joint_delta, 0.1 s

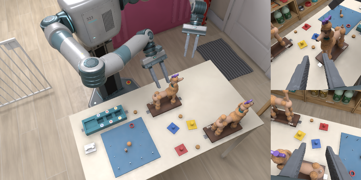R joints 98 3 -100 115 -123 96 118, 578 82 1113, 64 -5 -77, -9 -100 -1, 48. L joints 10 73 -4 128 -89 59 -14, 519 321 1112, 45 -58 -68, -79 -62 0, 32. Torso joints 811. Base. Camera 1036 -337 2018, -48 26 -84, 58 81 -8

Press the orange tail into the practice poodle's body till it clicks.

R486585451581424459487500 L503501500500502502501500 T497 B500500500
